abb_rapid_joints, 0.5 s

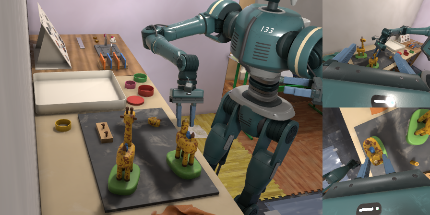R joints 77 20 -86 100 -109 73 17, 452 40 182, 17 30 -94, 89 -46 2, 35. L joints -16 33 57 134 -56 79 -45, 299 296 403, 56 -83 -7, -83 -54 -13, 110. Torso joints 463. Base. Camera 1291 849 845, -59 -66 -46, -78 63 9
T_ROB_R: MoveAbsJ [76.7,19.6,-85.6,99.7,-109.3,72.9,17.3], vmax, fine, tool0;
T_ROB_R: g_MoveTo 35.0;
T_ROB_L: MoveAbsJ [-16.5,33.1,57.4,134.0,-55.8,79.0,-44.6], vmax, fine, tool0;
T_ROB_L: g_MoveTo 110.0;
Set_torso [463.0];
Set_base [0.0,0.0,0.0];

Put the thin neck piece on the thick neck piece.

T_ROB_R: MoveAbsJ [82.7,21.2,-80.5,102.2,-102.3,79.0,17.3], vmax, fine, tool0;
Set_base [-0.1,-0.1,0.0];
